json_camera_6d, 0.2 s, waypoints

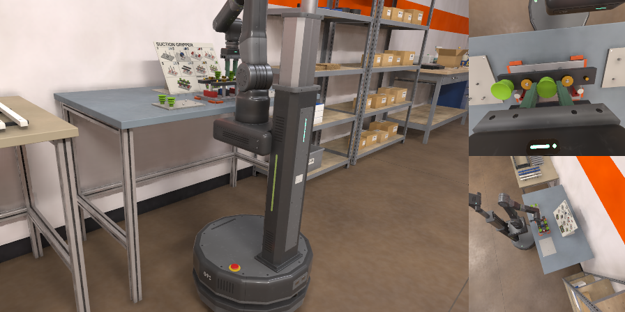R -17 -409 1690, -5 94 33, -72 19 -67, 37. Base. Camera 1153, 5 -94 -33
{"arm": {"position": [-0.017, -0.409, 1.690], "rotation": [0.695, 0.268, -0.668, -0.718, 0.194, -0.669], "gripper": 0.037}, "base": [0.000, 0.000, 0.000]}

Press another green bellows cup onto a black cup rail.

{"arm": {"position": [-0.017, -0.400, 1.692], "rotation": [0.684, 0.277, -0.674, -0.727, 0.191, -0.659], "gripper": 0.025}, "base": [0.000, -0.001, -0.001]}
